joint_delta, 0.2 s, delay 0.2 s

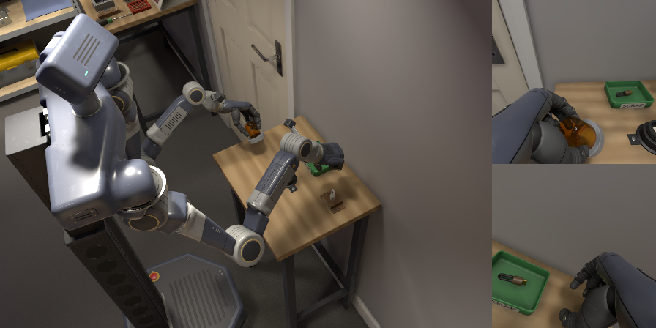R joints 14 44 -43 79 16 -72 34, 622 -71 100, 6 15 -99, 100 1 6, 19, tips 15 23 124, 15 70 125, 6 44 74, -10 41 66, -21 40 59. L joints -13 1 27 118 24 -75 22, 465 179 100, 20 -55 -81, -94 -35 0, 33, tips 16 -22 124, 20 -71 126, 4 -69 126, -13 -63 121, -28 -65 109. Torso joints 630. Base. Camera 171 -856 1197, 15 63 -76, 93 -35 -10

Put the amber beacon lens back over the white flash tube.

R606410546562572553495500t500500500i500500500m500499500r500500499l500499501 L500500500500500500500485t504467489i500524492m500512496r500500500l500500500 B500500500
